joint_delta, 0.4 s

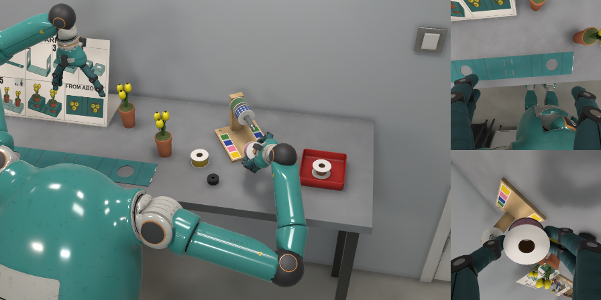R joints 9 75 37 118 -80 61 27, 489 -359 108, 63 51 -59, -77 28 -57, 49, tips 0 -33 145, 12 33 146, -12 33 146. L joints 139 69 -62 101 -56 115 -16, 408 163 289, 0 0 -100, 0 -100 0, 126, tips 0 75 145, 12 -74 147, -12 -74 147. Torso joints 381. Base. Camera -768 -719 1272, 70 25 -66, 32 -95 -2

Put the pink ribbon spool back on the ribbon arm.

R530386491484524431392486t500515497i500488498m500487498 B500500500
